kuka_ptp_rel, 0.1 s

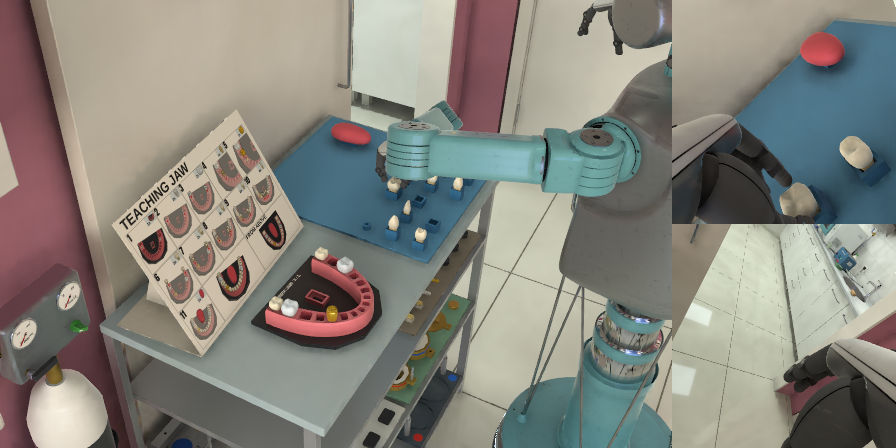R joints 68 74 -28 137 73 -104 61, 400 -330 272, 0 0 -100, 98 -20 0, 96, tips 15 -12 123, 21 106 124, 4 106 125. L joints 97 44 -110 110 44 -72 99, 534 217 54, 0 0 -100, -95 -32 0, 19, tips 15 -23 125, 15 -71 125, 7 -44 74. Torso joints 304. Base. Camera -481 1337 1133, 57 -53 -63, -68 -74 1

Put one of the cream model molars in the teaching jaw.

L: PTP_REL {A1 -0.09, A2 -0.05, A3 -0.02, A4 -0.05, A5 -0.09, A6 0.02, A7 0.06}
L: GRIP(13.2)
L: SET_thumb({thumb_x 0.0, thumb_y -1.7, thumb_z 0.0})
L: SET_index({index_x 0.1, index_y 2.1, index_z 0.0})
